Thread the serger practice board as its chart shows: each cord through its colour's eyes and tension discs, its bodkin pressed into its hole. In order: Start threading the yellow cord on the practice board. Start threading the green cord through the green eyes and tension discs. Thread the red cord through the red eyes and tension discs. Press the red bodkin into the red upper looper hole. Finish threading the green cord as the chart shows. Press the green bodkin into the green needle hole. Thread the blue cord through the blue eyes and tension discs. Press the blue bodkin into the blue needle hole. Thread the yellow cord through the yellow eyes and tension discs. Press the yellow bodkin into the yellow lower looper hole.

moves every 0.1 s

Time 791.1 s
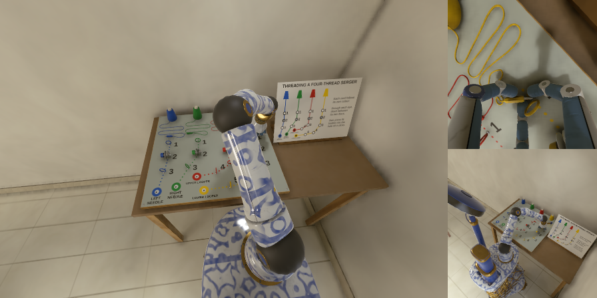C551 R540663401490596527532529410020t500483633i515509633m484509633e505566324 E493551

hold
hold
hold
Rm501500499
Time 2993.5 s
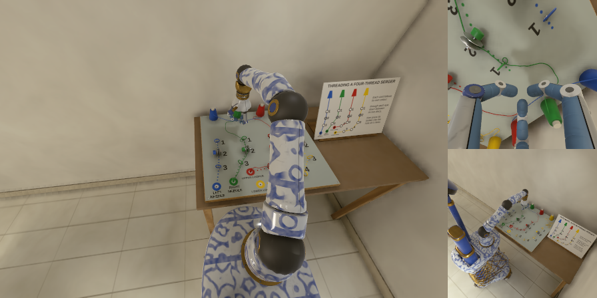C551 R522645409499600501461499592019t500483633i515508633m485509632e541567331 E494551

R507482484
R505487487
R504491490
R502495495
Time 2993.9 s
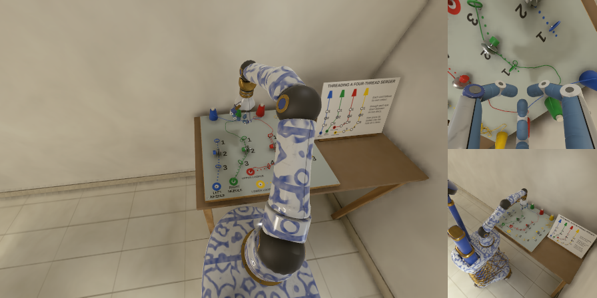C551 R524639403499600501461499592019t500483633i515508633m485509632e543560325 E494551

hold
hold
hold
hold
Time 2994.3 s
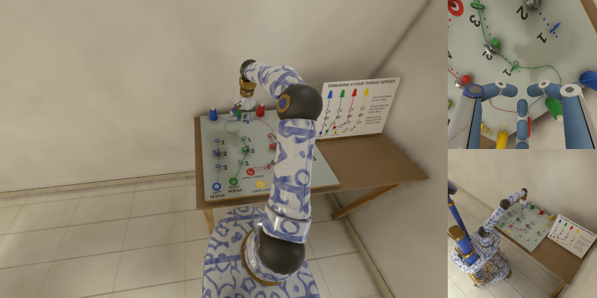C551 R524639402499600500461500592019t500483633i515508633m485509632e543560325 E494551

hold
hold
hold
hold
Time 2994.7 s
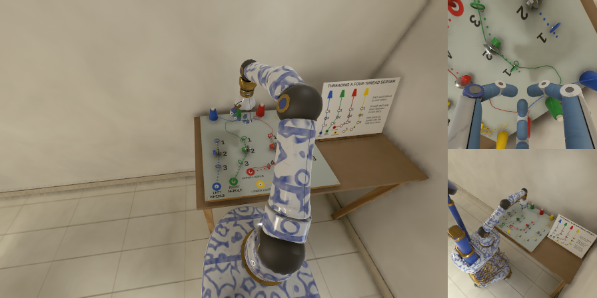C551 R524639402499600500461500592019t500483633i515508633m485509632e543560325 E494551

hold
hold
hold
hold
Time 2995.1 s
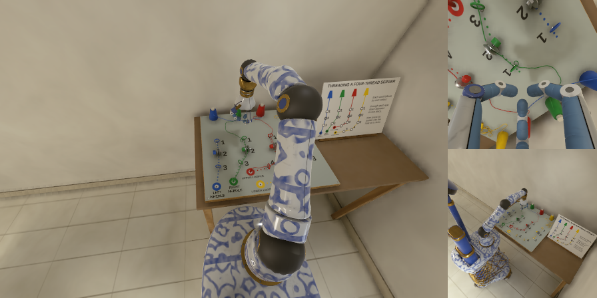C551 R524639402499600500461500592019t500483633i515508633m485509632e543560325 E494551

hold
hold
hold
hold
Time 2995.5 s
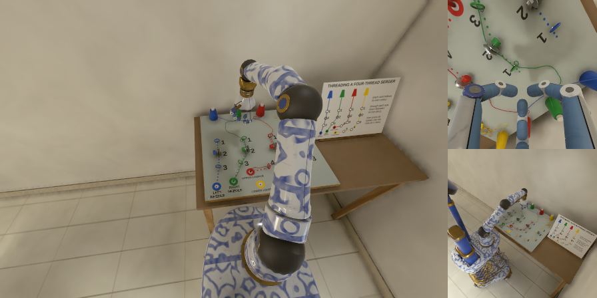C551 R524639402499600500461500592019t500483633i515508633m485509632e543560325 E494551

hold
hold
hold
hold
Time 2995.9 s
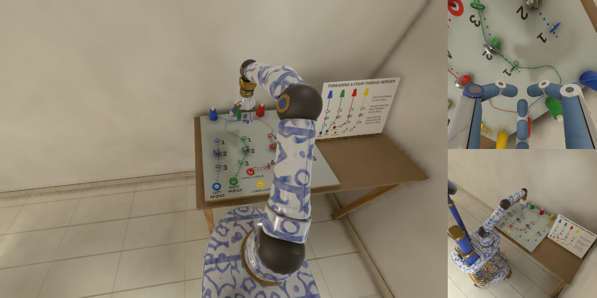C551 R524639402499600500461500592019t500483633i515508633m485509632e543560325 E494551

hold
R494502506502495500500t500497500i502502500m497501500
R488505512505490500500t500494500i505503500m495503500
R482509517507487500500t500495500
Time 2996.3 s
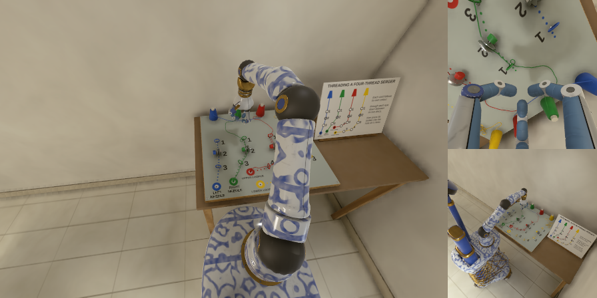C551 R522640405499600503455497589023t500480633i517510633m483509632e542561326 E494551

R479510520508485499500
R478512523508484499500
R477512524509484498500
R477513524509484498500
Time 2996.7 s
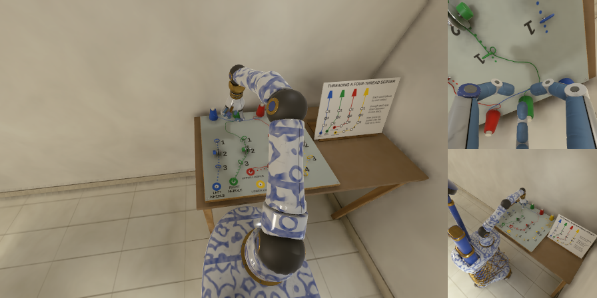C551 R513645415499599514435489575030t500477633i520511633m480511632e538566331 E494551

R476515525508485498500
R477516526508486498500
R478518526507488497500
R479519525505492498500
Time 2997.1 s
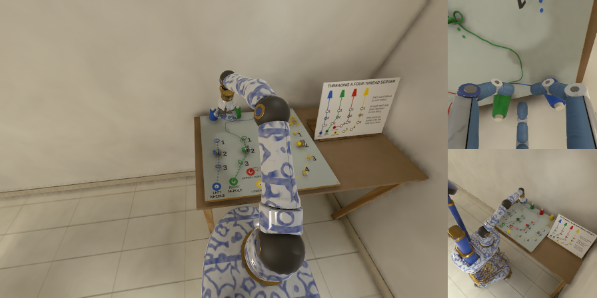C551 R503652427499597524420485558030t500477633i520511633m480511633e531576337 E494551

R481521524504495499500
R486520520
R491516514
R496509508
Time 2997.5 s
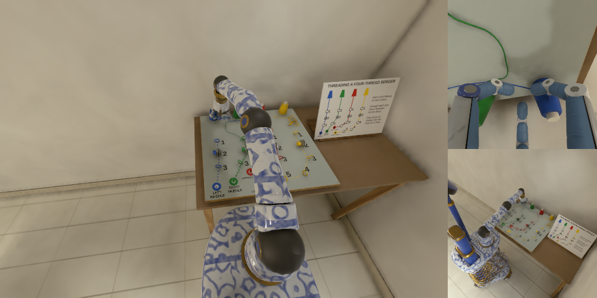C551 R496660435498596526417484554030t500477633i520511633m480511633e524590342 E494551

hold
R500500500
hold
hold
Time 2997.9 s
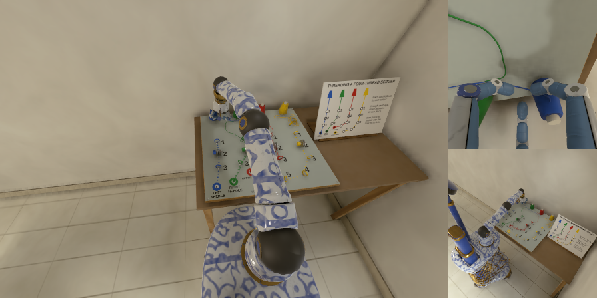C551 R496661436498596527417483554030t500477633i520511633m480511633e523591343 E494551

hold
hold
hold
hold
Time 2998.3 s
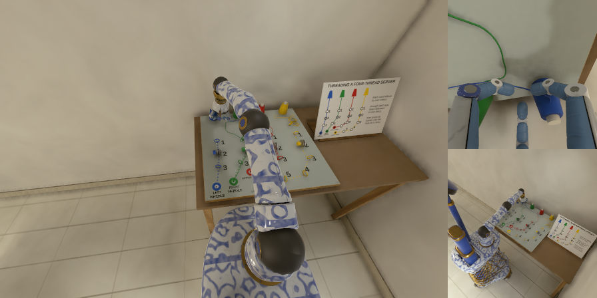C551 R496661436498596527417483554030t500477633i520511633m480511633e524591343 E494551

hold
hold
hold
hold
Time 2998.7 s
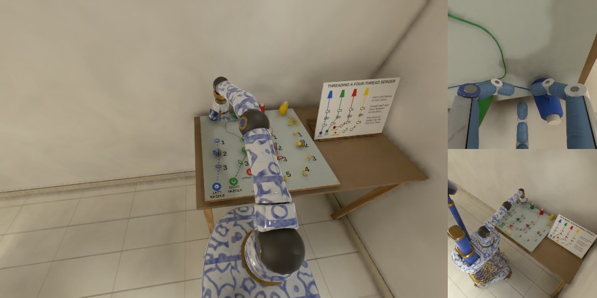C551 R496661436498596527418483554030t500477633i520511633m480511633e524591343 E494551

hold
hold
hold
hold
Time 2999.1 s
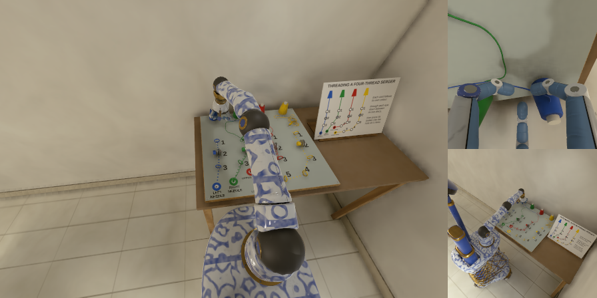C551 R496661436498596527418483554030t500477633i520511633m480511633e524591343 E494551

hold
hold
hold
R500505502
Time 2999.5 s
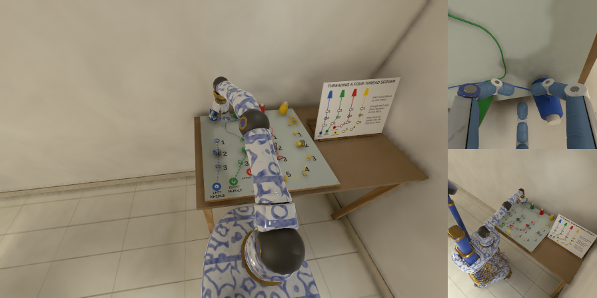C551 R496661436498596527418483554030t500477633i520511633m480511633e524591343 E494551

R500511504
R500514505
R500513505
R500511504
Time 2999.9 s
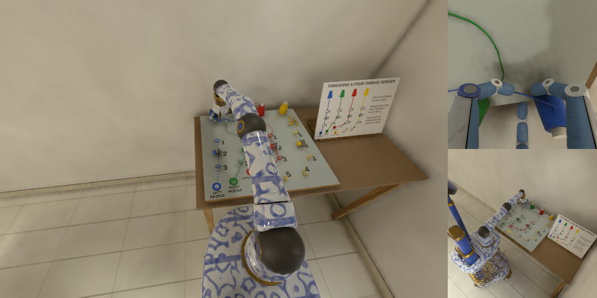C551 R496667438498596527417483554030t500477633i520511633m480511633e522597344 E494551

R500507503
R500505502
R500505501
R500504501
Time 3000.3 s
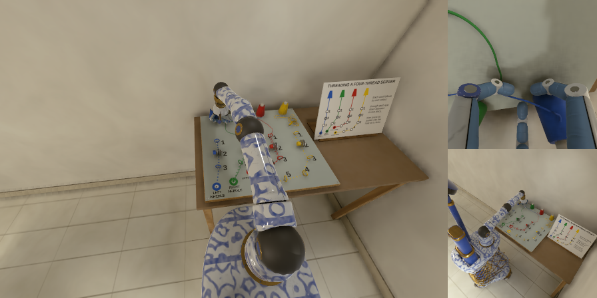C551 R496669439498596527417483554030t500477633i520511633m480511633e521600345 E494551

hold
hold
hold
hold
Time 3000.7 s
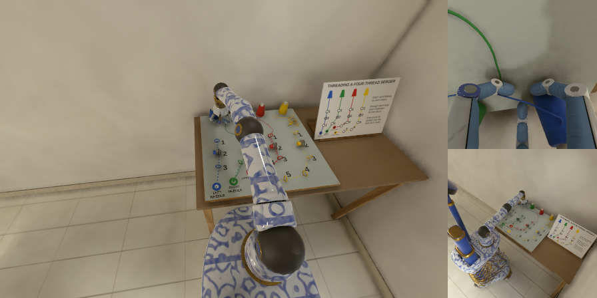C551 R496670439498596527417483554030t500477633i520511633m480511633e521601345 E494551

Rt500505500i496498500m503498500
Rt500506500i495498500m504498500
Rt500506500i495497500m504498500
Rt500504500i495497500m504498500
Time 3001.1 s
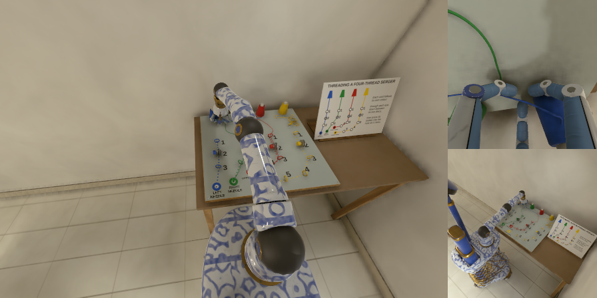C551 R496670439498596527417483554021t500483633i516509633m483510633e521601345 E494551

Rt500503500i495497500m504497500
Rt500504500i495497500m504497500
Rt500504500i495497500m504497500
Rt500504500i495497500m504498500
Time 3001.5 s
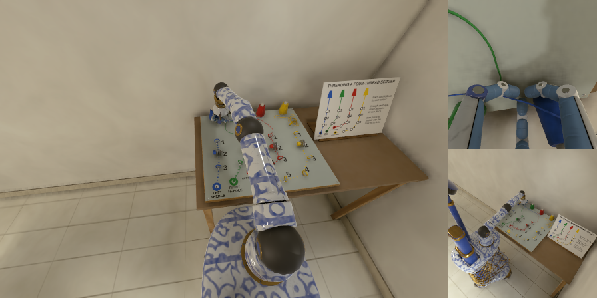C551 R496670439498596527417483554010t500487633i511506633m488507633e521601345 E494551

Rt500505500i495497500m505498500
Rt500505500i495497500m505498500
Rt500505500i496498499m505497500
Rt500505500i497498499m505497500
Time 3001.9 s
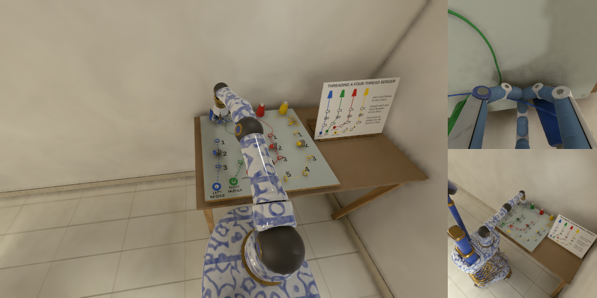C551 R496670439498596527417483554000t500492633i506504634m492505633e521601345 E494551

Rt500502498i497498497m502499498
Rt500504497i494496496m504498496
Rm504497496
hold
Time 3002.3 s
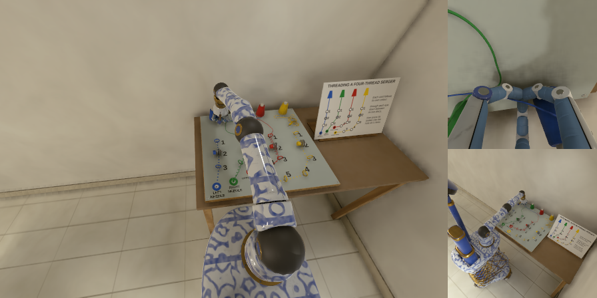C551 R496670439498596527417483554000t500493633i506504634m493504633e521601345 E494551

hold
hold
R500496497
R501492495t500503498i495497497
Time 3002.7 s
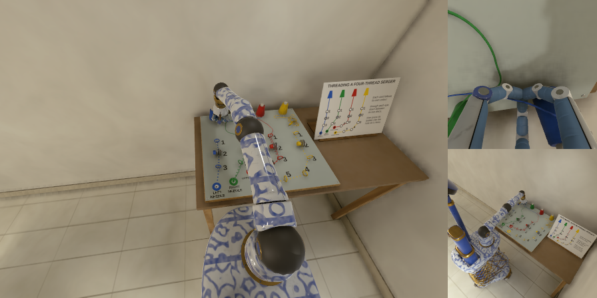C551 R496669439498596527417483554000t500493633i506504634m493504633e521599344 E494551

R502490493t500504498
R503489492
R504488491
R505488491500499500500
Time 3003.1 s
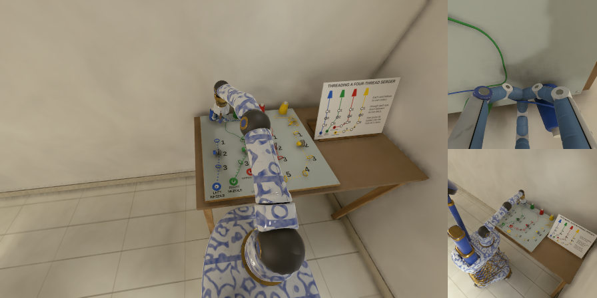C551 R497665435498596528417483554000t500493633i505504634m493504633e525590343 E494551

R507489490500497499500e513481495
R508490490500496499500
R510492491501495498500
R511493492501494498500i495496496
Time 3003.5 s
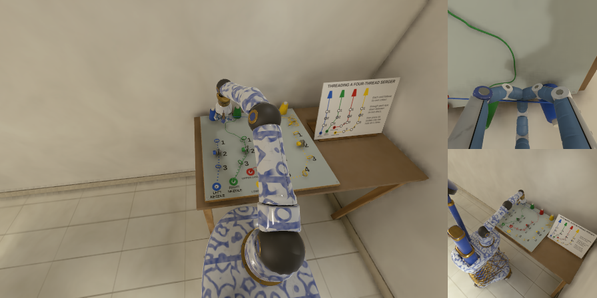C551 R500661431499596529414484549000t500493633i505504634m493504633e530582340 E494551

R512494492500494498500
R513495492500495499500
R513496493500495499500
R514496494501495498500
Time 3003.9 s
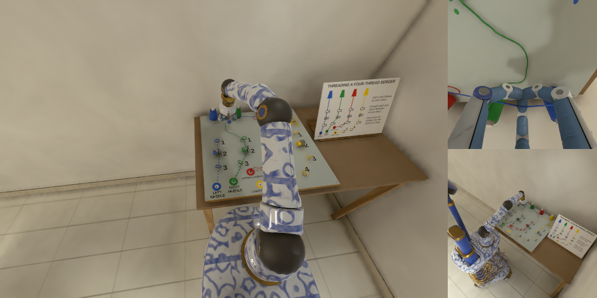C551 R506659428498596529410486542000t500493633i506504634m493504633e536576337 E494551

R515498494501495498500
R515498494500495499500
R515498495500495499500
R515498496501495498500
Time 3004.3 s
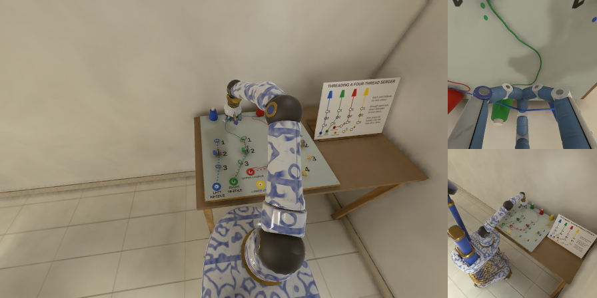C551 R512658425498595530407487534000t500493633i506504634m493504633e540572334 E494551

R515499497501496498500
R515499497500497499500
R516499497500498499500
R515499498500498499500
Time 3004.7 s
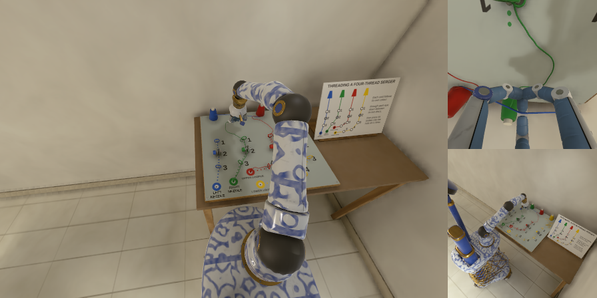C551 R519658424499595531405489529000t500493633i506504634m493504633e544570332 E494551

R516499499500498499500
R516499500500498499500
R516500500500498499500
R515500500
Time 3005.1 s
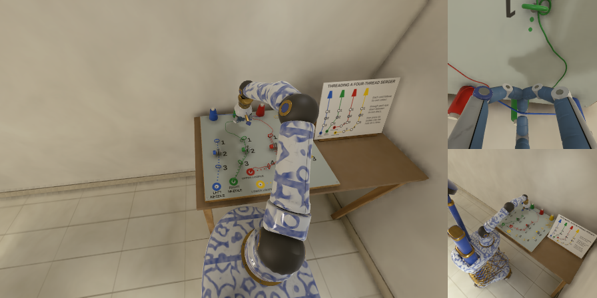C551 R526658424499595531404491526000t500493633i506504634m493504633e548570332 E494551

R516500501500498499500
R516500501500498499500
R515500501500498499500
R516500501500498499500
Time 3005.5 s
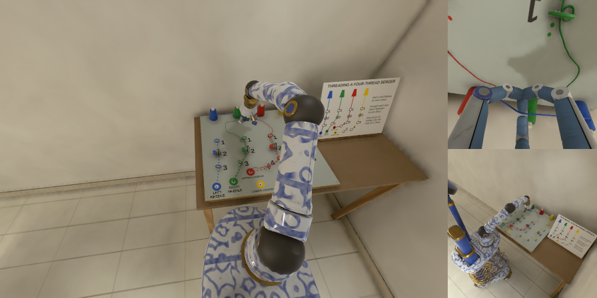C551 R533658424500595531403492523000t500493633i506504634m493504633e552570331 E494551

R516500502500498499500
R515500502500498499500
R515500502500498499500
R516501502500498499500
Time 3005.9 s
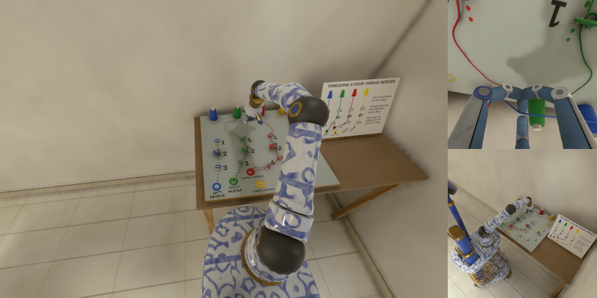C551 R539658425500595530402493520000t500493633i506504634m493504633e555572331 E494551

R516501501500498498500
R516501501
R515501502500499499500
R515501502500498499500
